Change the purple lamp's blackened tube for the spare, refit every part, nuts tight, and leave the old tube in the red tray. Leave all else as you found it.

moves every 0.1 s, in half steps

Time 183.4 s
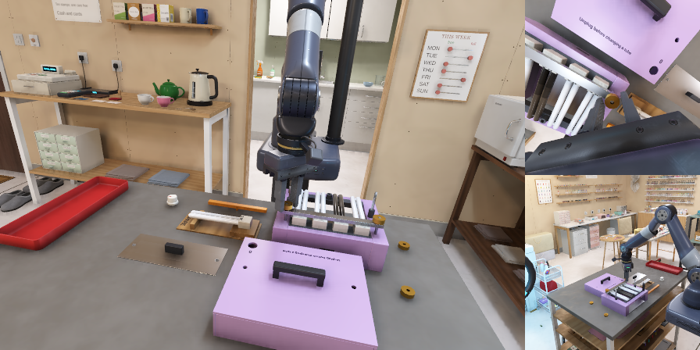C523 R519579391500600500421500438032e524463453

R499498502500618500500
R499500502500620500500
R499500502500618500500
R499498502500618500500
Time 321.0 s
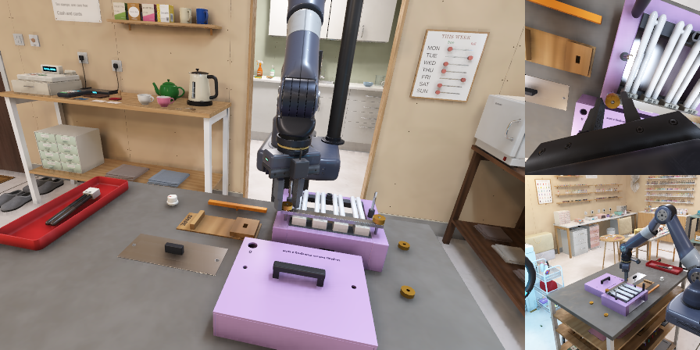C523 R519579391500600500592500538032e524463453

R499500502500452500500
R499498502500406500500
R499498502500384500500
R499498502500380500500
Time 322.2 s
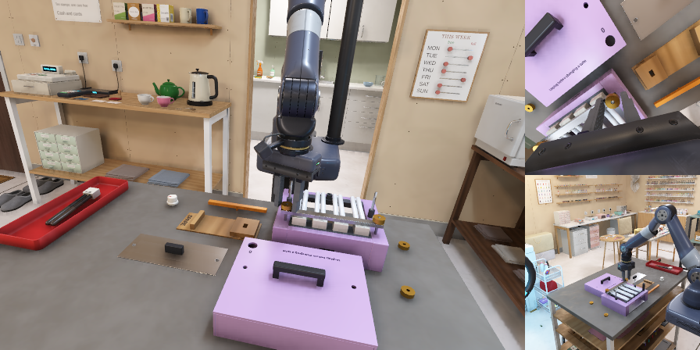C523 R519579391500600500408500540032e524463453

R499498502500380500500
R499498502501380498500
R499500502501382498500
R499500502500382500500
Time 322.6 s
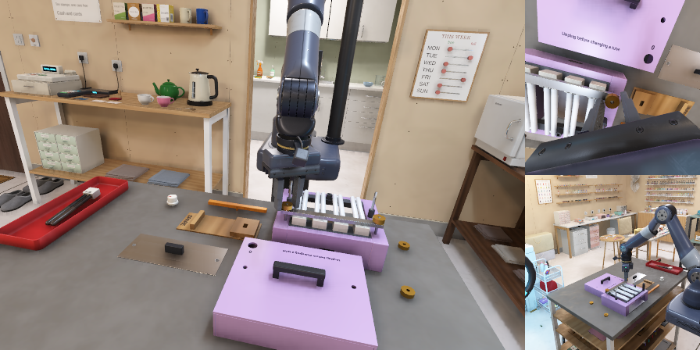C523 R519579391500600500411501454032e524463453

R499498502500380500500
R499498502500380500500
R499498502498380499500
R499500502498382499500
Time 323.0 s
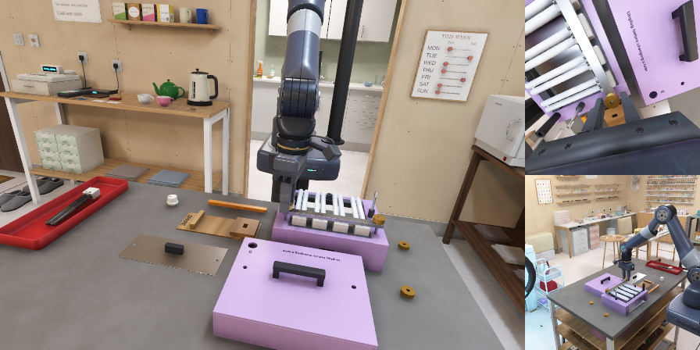C523 R519579391500600500480500402032e524463453

R499498502500382500500
R499498502500382500500
R501498503500382500500
R499500502500388500500
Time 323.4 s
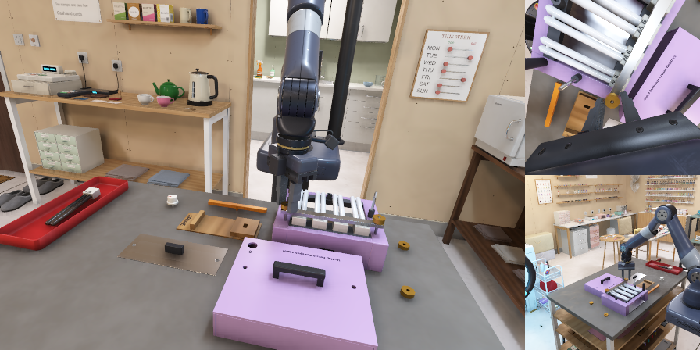C523 R519579391500600500563500422032e524463453

R499500502500428500500
R499498502500474500477
hold
hold
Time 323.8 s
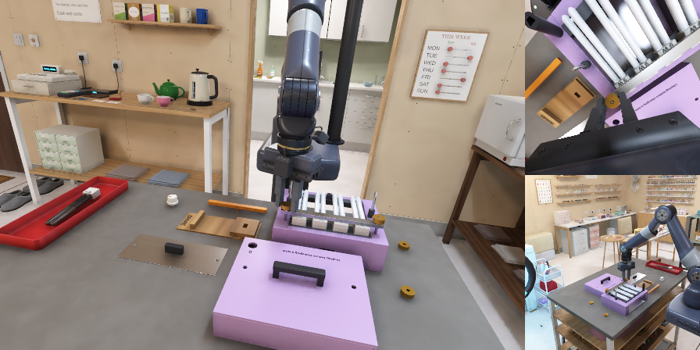C523 R519579391500600500584500446025e524463453

hold
hold
hold
R499500502500544500500
R499500502500590500500
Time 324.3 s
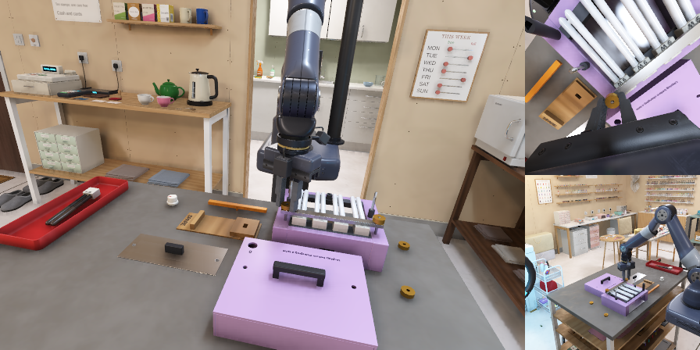C523 R519579391500600500576500435024e524463453

R499500502500608500500
R499500502500610500500
R499500502500608500500
R499500502500610500500
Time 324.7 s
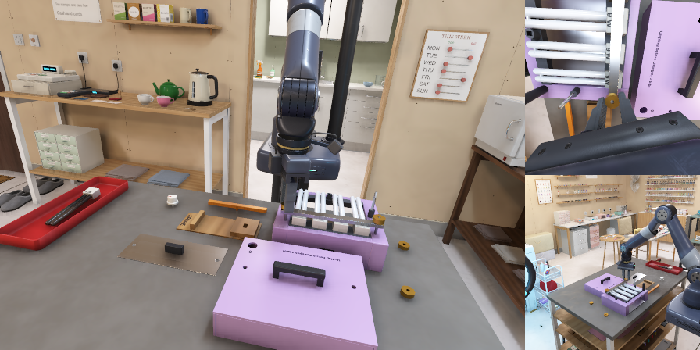C523 R519579391500600500507500400024e524463453

R499498502499610502500
R499498502499610502500
R499498502500608500500
R499498502500608500500
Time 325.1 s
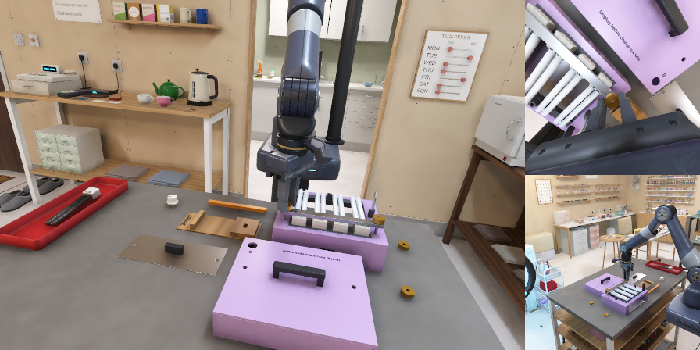C523 R519579391500600500432500427024e524463453

R499498502500608500500
R499498502500610500500
R499498502499610502500
R499498502499610502500
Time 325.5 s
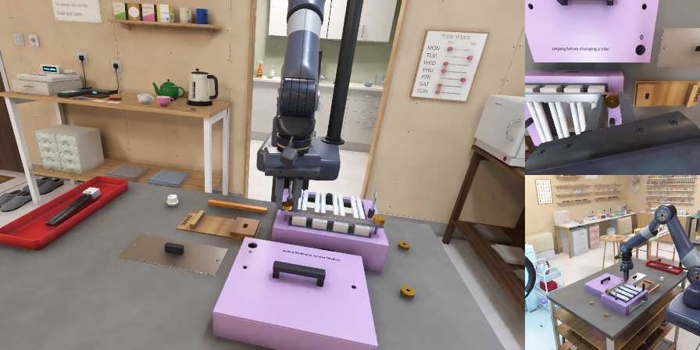C523 R519579391500600500400500499024e524463453

R499498502500608500500
R499498502500608500500
R499498502500594500500
R499498502500576500500
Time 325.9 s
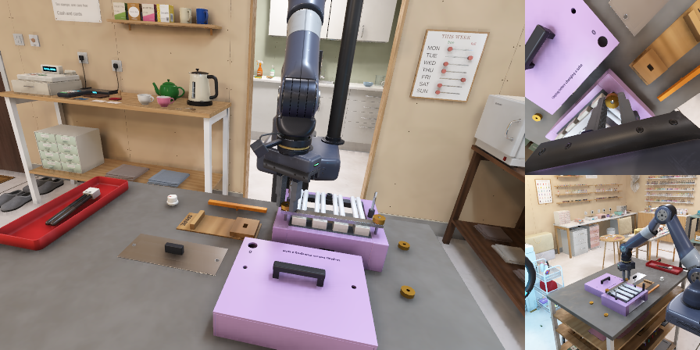C523 R519579391500600500426500567023e524463453

R499498502500484500500
hold
hold
hold
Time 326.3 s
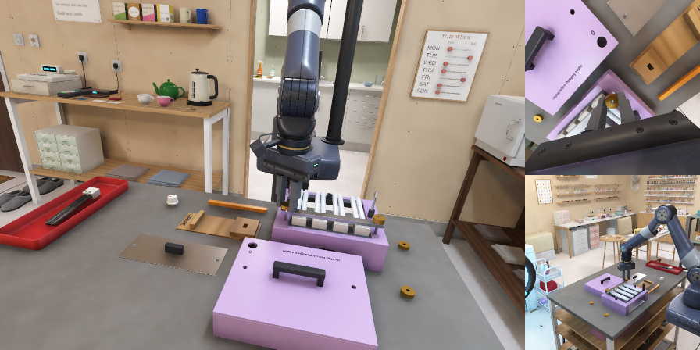C523 R519579391500600500422500563023e524463453

hold
R499498502500522500500
R499498502500546500500
R499498502500554500500
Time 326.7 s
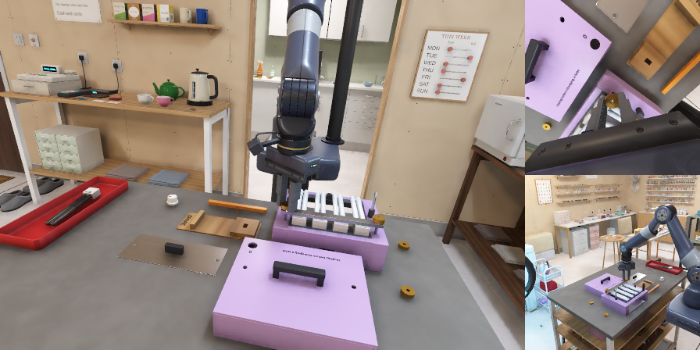C523 R519579391500600500436500576023e524463453

R499498502500548500500
R499498502500530500500
hold
hold
